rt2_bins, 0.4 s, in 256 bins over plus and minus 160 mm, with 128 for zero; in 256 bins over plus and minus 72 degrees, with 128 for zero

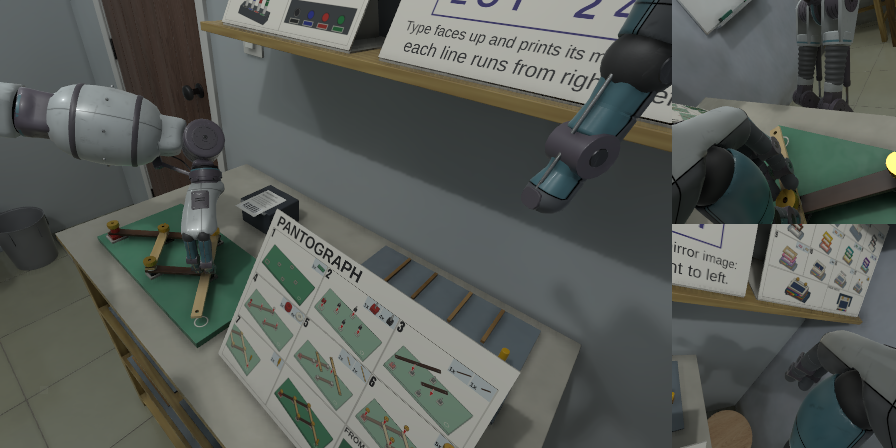R 591 -98 521, 0 -1 -100, 87 -50 0, 119, tips 21 -14 152, 30 130 154, 6 130 155. L 459 506 69, 1 -1 -100, 37 93 -1, 16, tips 21 -39 153, 34 -76 155, 9 -76 154. Base. Camera 334 -136 609, 48 66 -58, 83 -56 6

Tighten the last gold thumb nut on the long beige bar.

0 128 128 128 128 128 128 0 128 128 128 128 128 128 128 128 128 129 128 128 127 128 66 252 128 127 128 128 128 128 128 128 128 128 128 128
